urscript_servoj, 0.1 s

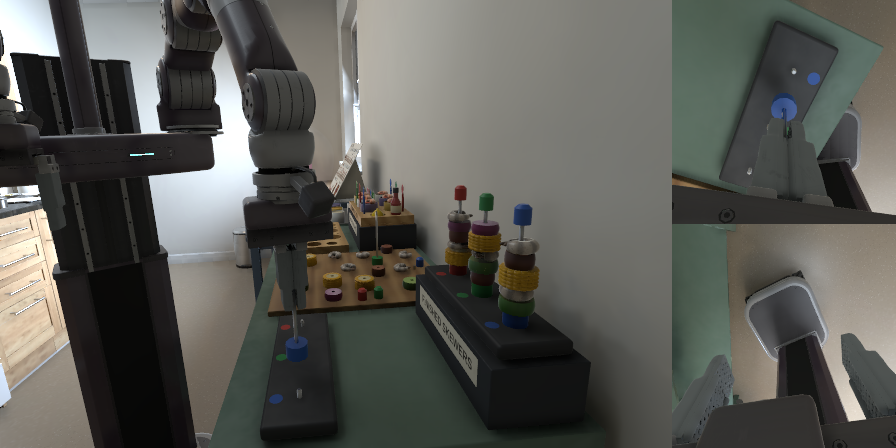R joints -17 11 28 126 0 14 32, 310 -115 230, 0 0 -100, -26 -97 0, 94. L joints -3 58 16 67 0 40 165, 553 159 135, -1 0 -100, -32 -95 0, 4. Torso joints 887. Base. Camera 921 -23 317, -81 55 -23, 57 82 -4
servoj([-0.2913, 0.1896, 0.4939, 2.2052, -0.0027, 0.2512, 0.5546]) # right
rq_move(0) # right
servoj([-0.0602, 1.0059, 0.2813, 1.1688, -0.0019, 0.6969, 2.8796]) # left
rq_move(244) # left
set_torso([0.887])
set_base([0.000, 0.000, 0.0000])

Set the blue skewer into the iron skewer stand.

servoj([-0.2916, 0.1892, 0.4940, 2.2057, -0.0008, 0.2510, 0.5532]) # right
servoj([-0.0756, 1.0168, 0.2757, 1.1552, -0.0044, 0.7013, 2.9226]) # left
rq_move(254) # left
set_base([0.000, 0.000, -0.0005])
